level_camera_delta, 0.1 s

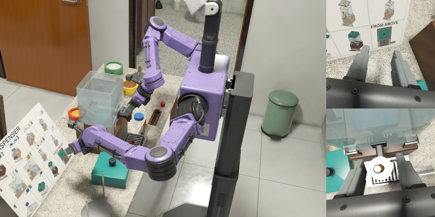R -107 982 1385, -53 84 11, 21 0 98, 54. L -323 1048 1181, -55 71 44, 62 -1 78, 40. Base. Camera 1206, 3 57 82, 100 -5 0

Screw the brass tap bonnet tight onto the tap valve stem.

R500500499500432500500 L500500500500500500500 B500500500
